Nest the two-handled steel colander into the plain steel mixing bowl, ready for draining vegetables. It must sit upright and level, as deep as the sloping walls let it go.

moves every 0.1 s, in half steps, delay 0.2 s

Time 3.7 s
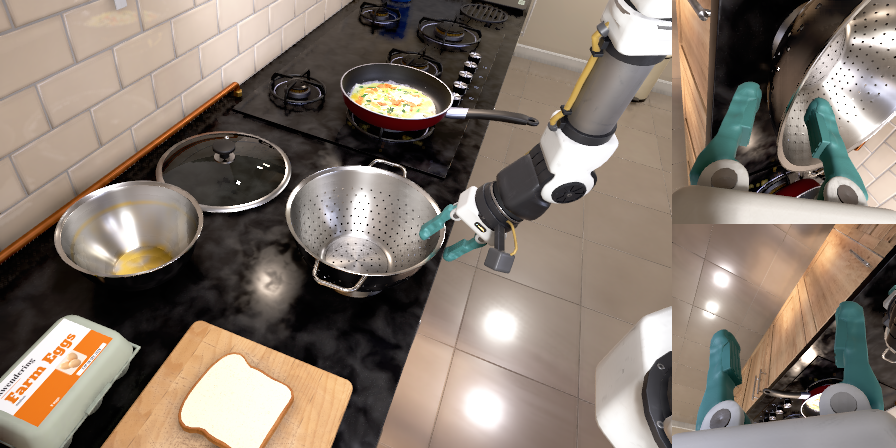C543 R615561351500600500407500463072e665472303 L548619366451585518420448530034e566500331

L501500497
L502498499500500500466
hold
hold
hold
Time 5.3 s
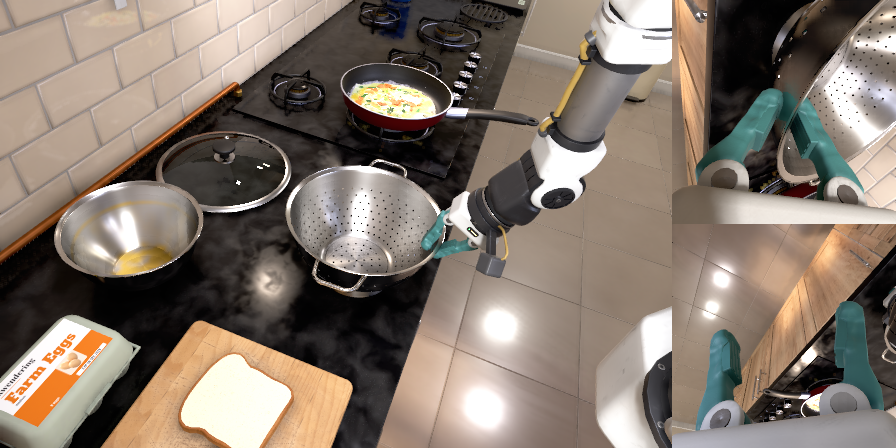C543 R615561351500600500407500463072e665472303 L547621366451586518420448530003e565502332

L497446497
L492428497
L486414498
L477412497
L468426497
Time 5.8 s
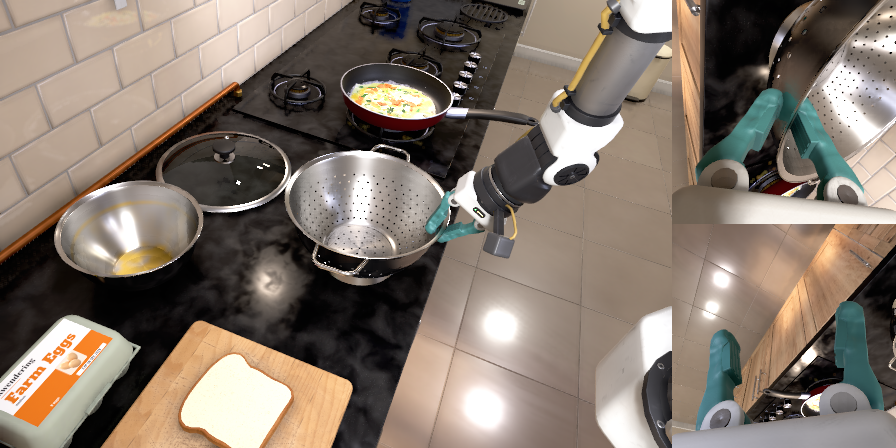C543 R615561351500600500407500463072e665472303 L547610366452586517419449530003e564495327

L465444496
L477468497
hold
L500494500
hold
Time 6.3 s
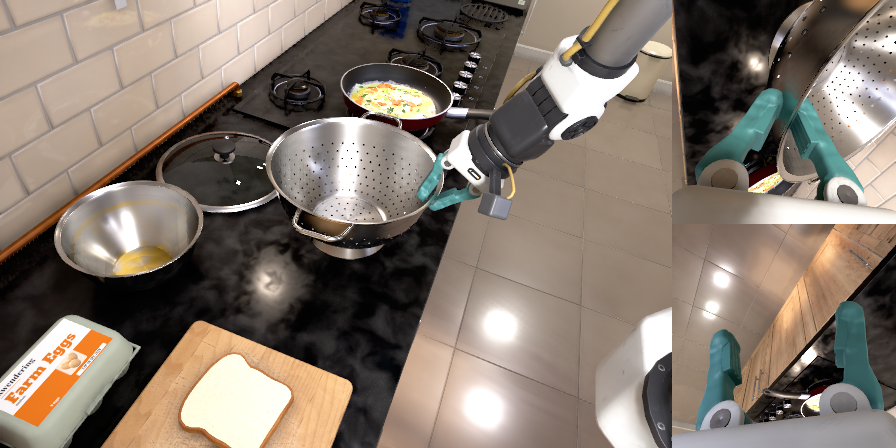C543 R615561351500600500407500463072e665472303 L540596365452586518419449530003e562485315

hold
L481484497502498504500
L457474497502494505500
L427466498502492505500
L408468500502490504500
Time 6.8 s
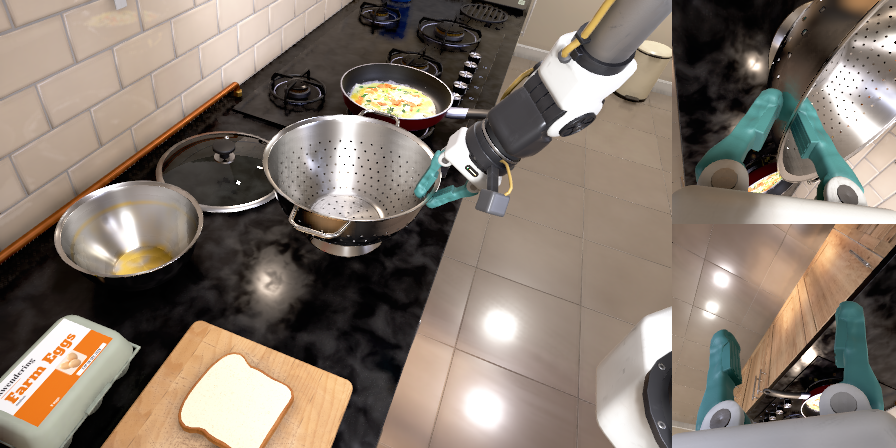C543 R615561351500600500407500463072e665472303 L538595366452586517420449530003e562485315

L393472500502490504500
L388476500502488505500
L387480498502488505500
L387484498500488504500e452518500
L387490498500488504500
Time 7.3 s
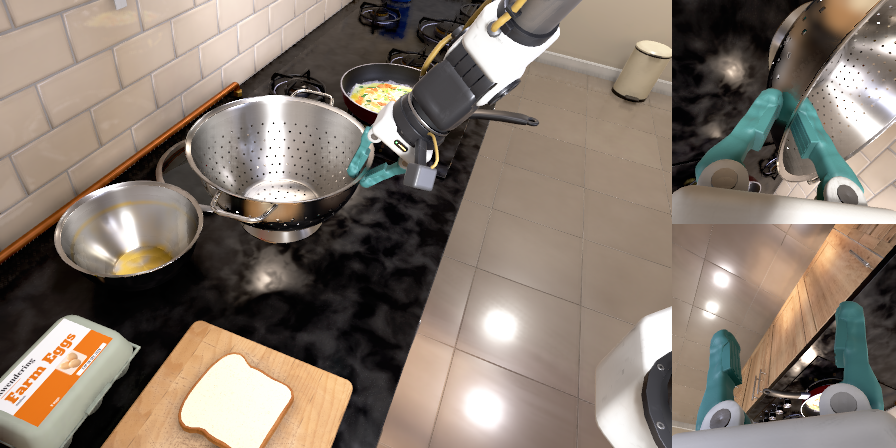C543 R615561351500600500407500463072e665472303 L513589366450585514418448522003e555484312

L385494499502488505500
L388498500502490505500
L388500500502490505500
L393506500500490504500
L402510500500490504500
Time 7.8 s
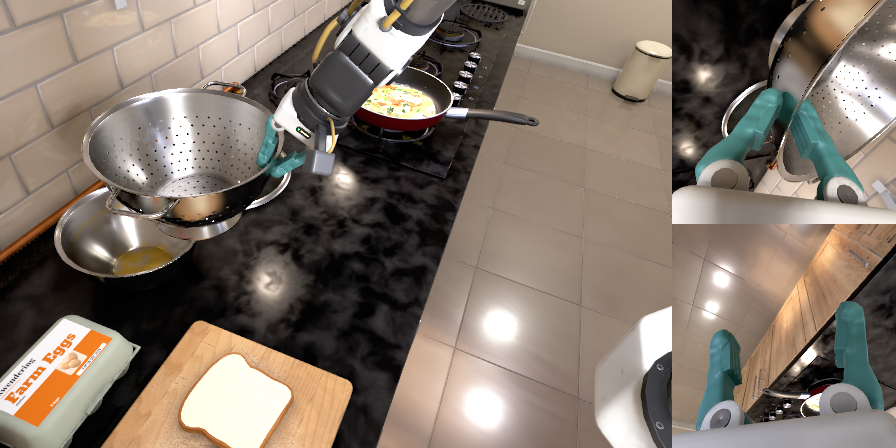C543 R615561351500600500407500463072e665472303 L485589366448585508416447514003e542490312

L423512499502492505500
L447512499502494505500
L476506500
L494500501
hold
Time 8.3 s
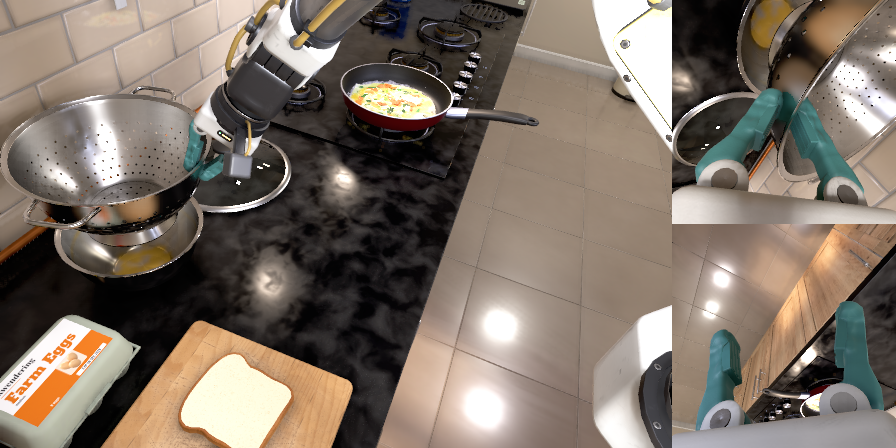C543 R614561351500600500407500463072e665472303 L464593366447585505416447508003e531501314

hold
hold
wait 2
L504494500
hold
L504494500
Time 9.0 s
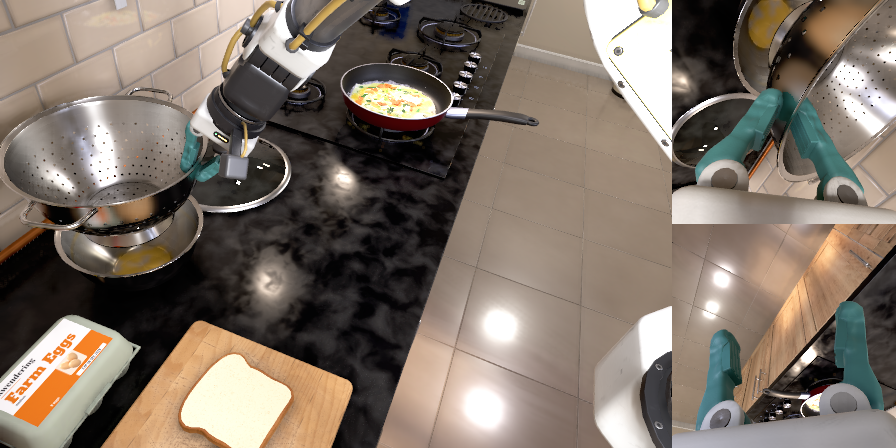C543 R614561351500600500407500463072e665472303 L464593367447584505416446508003e530502314

hold
hold
L502516499
L502536499
L502556499
L500558500500500504500
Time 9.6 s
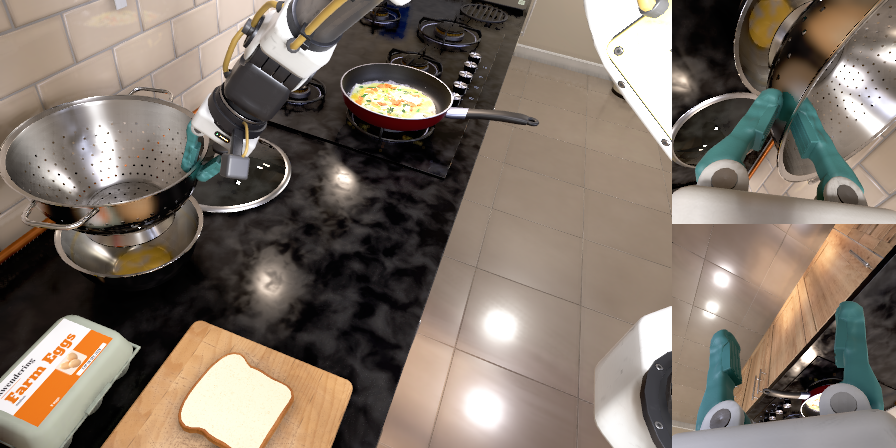C543 R614561351500600500407500463072e665472303 L464594367446584505416446508003e530502315

L502554499
L504538498
L505524498
L504512498
L504504498
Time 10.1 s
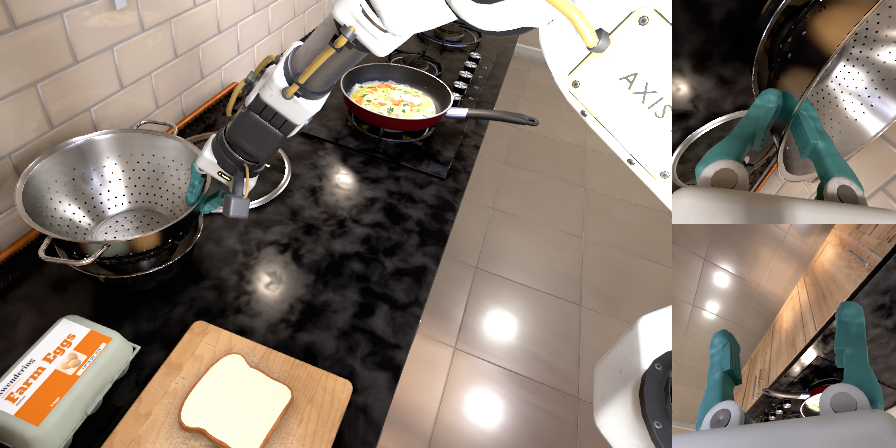C543 R614561351500600500407500463072e665472303 L464608367446584505416446509003e529511320

L502498499
hold
hold
hold
L502496499500500500524
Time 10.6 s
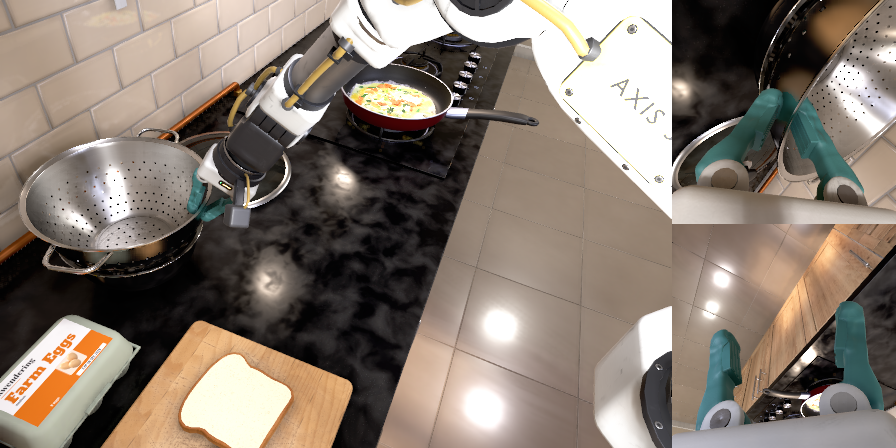C543 R614561351500600500407500463072e665472303 L464611367446584505416446508003e529513321

hold
hold
hold
L504498498501500502500
hold
L508490499500500500540
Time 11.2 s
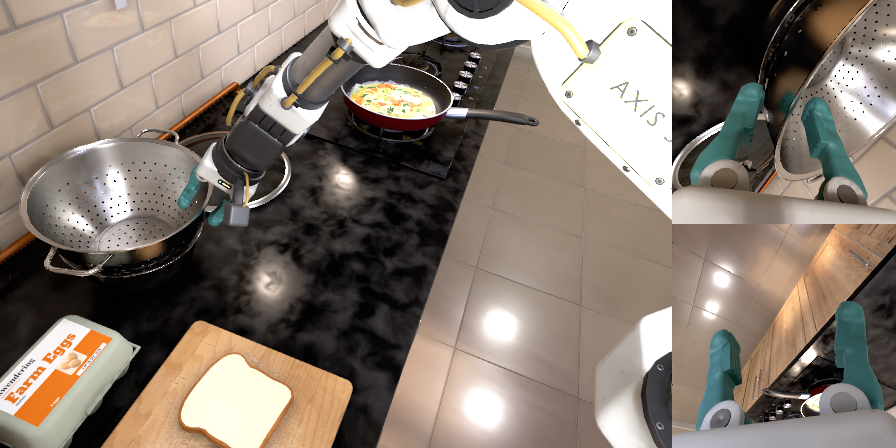C543 R615561351500600500407500463072e665472303 L463611367446584505416446509030e528513321

L516474497500500500540
L527454497500500500528e514460487
L540436495e522446481
L546424495e529438476
L547418497e532438473
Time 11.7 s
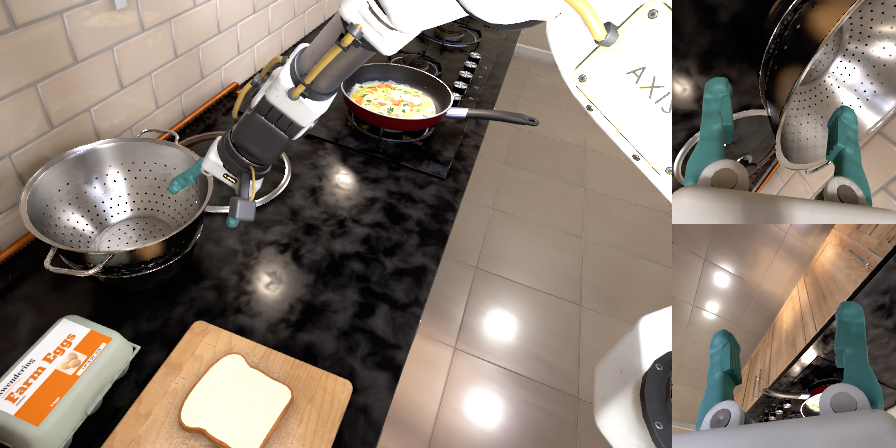C543 R614561351500600500407500463072e665472303 L466606367446584505416446508072e530509320

L542422496e529444472
L533436496e524456474
L523456497
hold
L504494498
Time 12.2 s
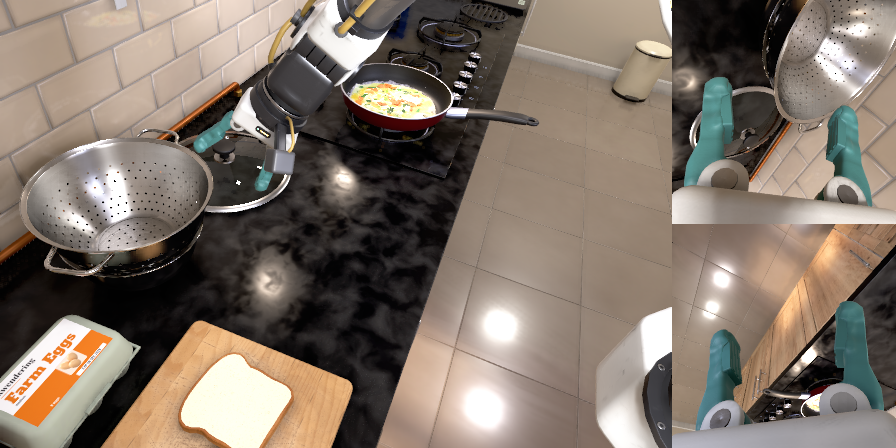C543 R615561351500600500407500463072e665472303 L476588366446584505416446508072e538494313

hold
hold
hold
hold
L503496497
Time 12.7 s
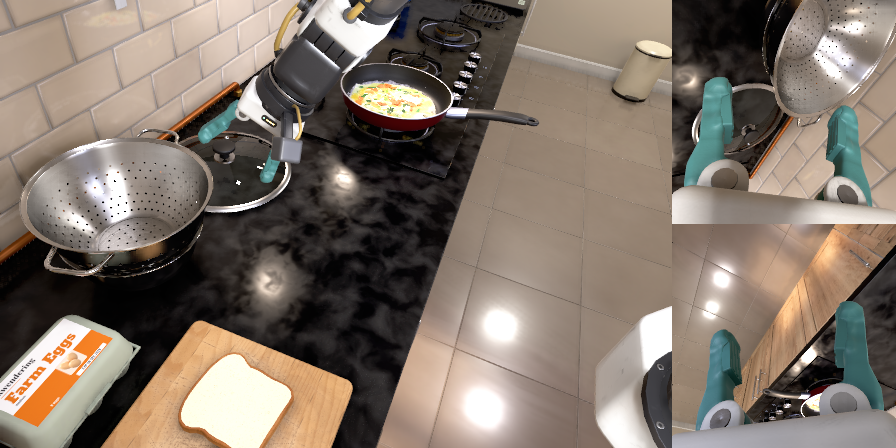C543 R615561351500600500407500463072e665472303 L477586366446584505416446508072e538493312

hold
hold
hold
hold
hold
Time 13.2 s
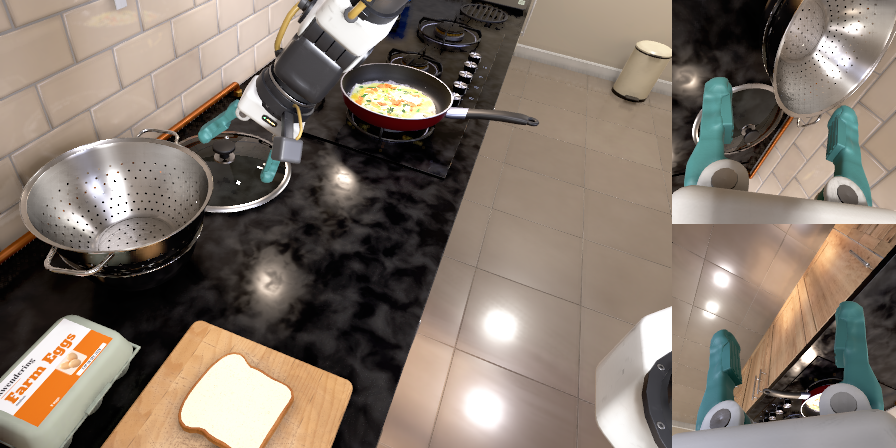C543 R615561351500600500407500463072e665472303 L477586366446584505416446508072e539492312

hold
hold
hold
hold
hold
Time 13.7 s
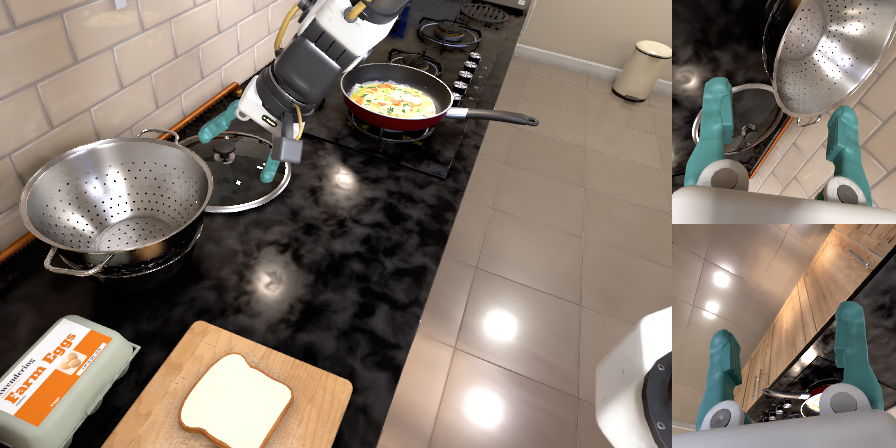C543 R615561351500600500407500463072e665472303 L477586366446584505416446508072e538492312

done
